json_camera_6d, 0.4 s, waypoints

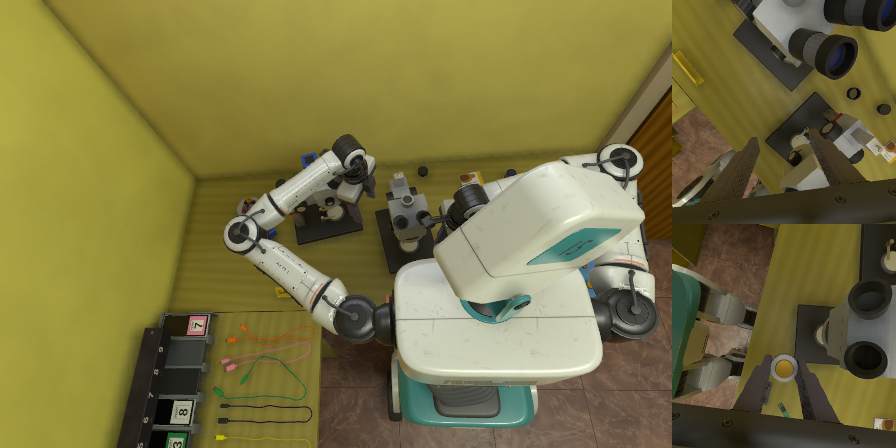R 287 72 1073, -2 47 88, -8 -88 47, 36. L 81 -49 1111, 20 44 87, 45 -83 32, 75. Base. Camera 1240, -16 -45 -88
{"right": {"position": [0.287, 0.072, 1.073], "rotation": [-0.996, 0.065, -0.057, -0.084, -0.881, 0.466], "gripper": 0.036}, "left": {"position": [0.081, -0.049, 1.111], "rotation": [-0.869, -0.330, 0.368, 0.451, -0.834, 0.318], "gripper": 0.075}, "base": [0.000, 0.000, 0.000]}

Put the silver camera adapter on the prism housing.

{"right": {"position": [0.220, 0.005, 1.008], "rotation": [-0.996, -0.085, 0.009, 0.080, -0.889, 0.451], "gripper": 0.000}, "left": {"position": [0.007, -0.015, 1.143], "rotation": [-0.977, 0.126, 0.173, -0.033, -0.886, 0.463], "gripper": 0.062}, "base": [0.000, 0.000, 0.000]}
